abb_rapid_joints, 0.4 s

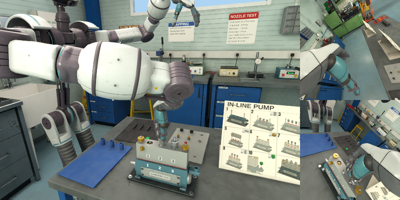R joints 95 45 -99 76 127 -80 -96, 687 -249 208, 0 -1 -100, -48 87 -1, 9, tips 22 42 154, 33 73 155, 9 71 153. L joints 105 61 -58 106 71 -105 52, 637 371 631, -1 0 -100, -96 -27 1, 119, tips 21 14 152, 30 -130 154, 6 -130 154. Torso joints 559. Base. Camera 873 -817 540, -36 88 -32, 93 37 -3
T_ROB_R: MoveAbsJ [95.4,45.4,-99.0,75.9,127.3,-79.5,-95.7], vmax, fine, tool0;
T_ROB_R: g_MoveTo 9.0;
T_ROB_R: Set_thumb [21.6,42.1,153.6];
T_ROB_R: Set_index [33.5,72.6,154.9];
T_ROB_R: Set_middle [9.1,70.6,153.0];
T_ROB_L: MoveAbsJ [105.4,61.1,-58.5,106.2,70.8,-104.8,51.6], vmax, fine, tool0;
T_ROB_L: g_MoveTo 119.0;
T_ROB_L: Set_thumb [21.5,13.6,151.9];
T_ROB_L: Set_index [29.9,-129.6,153.6];
T_ROB_L: Set_middle [5.8,-130.1,154.5];
Set_torso [558.6];
Set_base [0.0,0.0,0.0];

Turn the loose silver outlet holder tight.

T_ROB_R: MoveAbsJ [98.2,55.7,-103.9,91.1,119.1,-49.5,-54.2], vmax, fine, tool0;
T_ROB_R: g_MoveTo 8.1;
T_ROB_R: Set_thumb [21.5,44.6,153.1];
T_ROB_R: Set_index [33.4,72.9,154.5];
T_ROB_R: Set_middle [9.2,74.7,156.2];
T_ROB_L: MoveAbsJ [105.5,60.9,-58.5,106.0,70.7,-104.9,51.5], vmax, fine, tool0;
Set_base [0.1,-0.1,0.0];
